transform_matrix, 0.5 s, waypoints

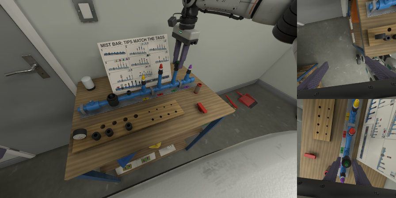R 572 -334 183, 0 0 -100, 100 7 0, 41. L 320 385 190, 0 0 -100, 0 -100 0, 128. Base. Head -18 49. Camera 144 -24 465, 63 -21 -75, -31 -95 0
right matrix: -0.071 0.997 -0.001 0.572 0.997 0.071 0.002 -0.334 0.002 -0.001 -1.000 0.183; gripper: 0.041
left matrix: 1.000 0.001 0.000 0.320 0.001 -1.000 -0.001 0.385 0.000 0.001 -1.000 0.190; gripper: 0.128
base: 0.000 0.000 0.000
head: -0.318 0.851

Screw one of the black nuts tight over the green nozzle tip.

right matrix: -0.899 0.438 -0.003 0.572 0.438 0.899 0.000 -0.334 0.003 -0.001 -1.000 0.184
left matrix: 1.000 0.001 0.000 0.320 0.001 -1.000 -0.001 0.385 0.000 0.001 -1.000 0.189
